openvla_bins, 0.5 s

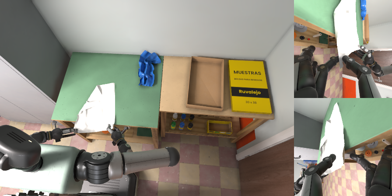R -241 205 1402, -45 -49 75, 67 37 65, 36, tips 0 -28 145, 23 102 130, 0 26 146, -23 101 130. L -506 225 1396, 85 -14 51, 46 -26 -85, 0, tips 0 7 146, 23 -78 145, 0 -8 149, -23 -78 145. Base. Camera 2150, -6 -43 -90

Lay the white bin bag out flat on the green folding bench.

128 128 128 128 128 128 35 128 136 128 128 128 128 128 121 129 128 128 128 128 128 128 128 128 128 0 128 128 128 128 128 128 128 128 128 128 128 128 128 128 128
